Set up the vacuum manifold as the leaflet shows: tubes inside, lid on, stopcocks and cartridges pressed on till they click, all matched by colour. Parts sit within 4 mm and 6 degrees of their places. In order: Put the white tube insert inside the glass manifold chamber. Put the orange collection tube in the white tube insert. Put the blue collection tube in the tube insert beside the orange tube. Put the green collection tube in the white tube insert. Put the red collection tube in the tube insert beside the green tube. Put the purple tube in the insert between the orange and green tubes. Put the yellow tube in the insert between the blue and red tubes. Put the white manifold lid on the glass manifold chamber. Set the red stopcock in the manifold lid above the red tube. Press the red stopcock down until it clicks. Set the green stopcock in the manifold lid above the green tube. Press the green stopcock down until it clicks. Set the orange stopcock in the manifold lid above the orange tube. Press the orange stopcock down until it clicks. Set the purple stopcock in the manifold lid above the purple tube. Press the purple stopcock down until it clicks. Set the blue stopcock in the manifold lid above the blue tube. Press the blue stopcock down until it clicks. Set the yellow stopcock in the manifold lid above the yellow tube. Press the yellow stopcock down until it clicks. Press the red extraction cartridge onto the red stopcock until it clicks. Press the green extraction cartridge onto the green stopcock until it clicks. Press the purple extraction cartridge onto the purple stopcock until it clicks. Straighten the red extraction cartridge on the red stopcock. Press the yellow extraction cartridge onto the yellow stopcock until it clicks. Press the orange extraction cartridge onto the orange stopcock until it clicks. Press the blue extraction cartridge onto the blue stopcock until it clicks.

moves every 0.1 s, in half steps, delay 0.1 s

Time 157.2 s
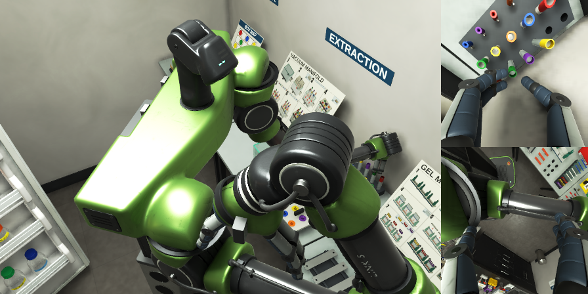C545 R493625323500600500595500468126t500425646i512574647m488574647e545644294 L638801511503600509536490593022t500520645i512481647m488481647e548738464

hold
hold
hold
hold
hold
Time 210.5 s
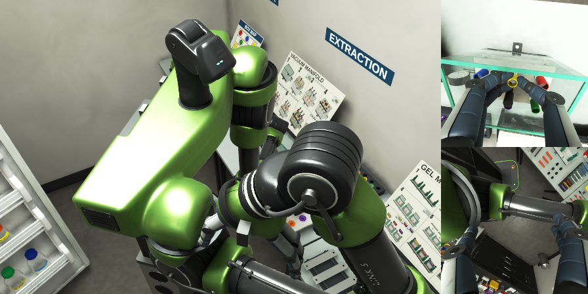C545 R494627325492599512594511469116t500433646i512566647m488566647e544654292 L528806538503600492459509591005t500512645i512490646m488490645e501751447

R516504524576504544500t500511499i500490499m500490499 L507424485500504500500t500503500i500497500m500497500
R517492523582510546500t500511500i500489500m500489500 L518416470497508499500t500504500i500496500m500496500
R524476519586514547500t500512500i500488500m500488500 L536426442497512499500t500506500i500493500m500493500
R533462513585518545500t500513500i500487500m500487500 L552440418497514497500m500494501
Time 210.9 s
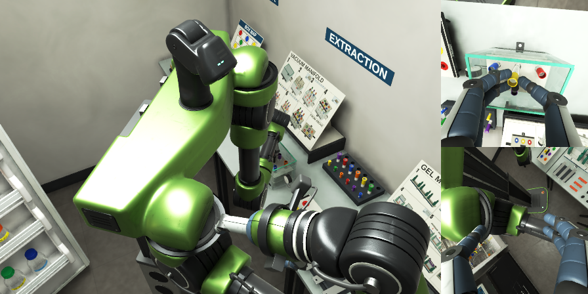C545 R497626330468577555585549480090t500446645i512553647m488553646e538680288 L530793534503600492462509592012t500516645i512486646m488486646e500751445

R544450503585522543500t500512500i500488500m500488500 L563454401495516498500m500496501
R554444490584526541500t500512500i500488500m500488500 L567462395495518498500t500502501
R565442475584532541500t500512500i500488500m500488500 L568470393495518498500
R577442460582534542500t500512500i500488500m500488500 L565480396495518498500
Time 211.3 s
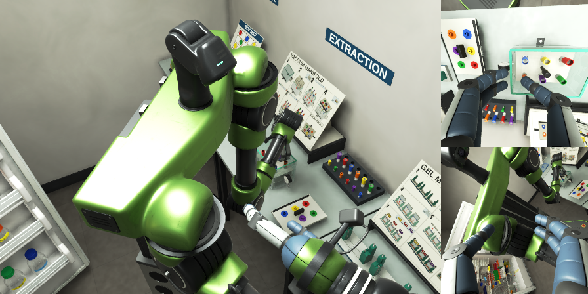C545 R505616330464528589566575503061t500461645i512539647m488539647e528701289 L542785517503599490472511595022t500520645i512481646m488482646e494750439

R587446441580538542500t500512500i500488500m500488500 L555494415495514498500
R595452428580540542500t500512500i500488500m500488500 L541508438495510498500
R600464415576542542500t500505499i500496499m500496499 L523510466496506500500
R601476406571542541500t500519493i500485496m500485496
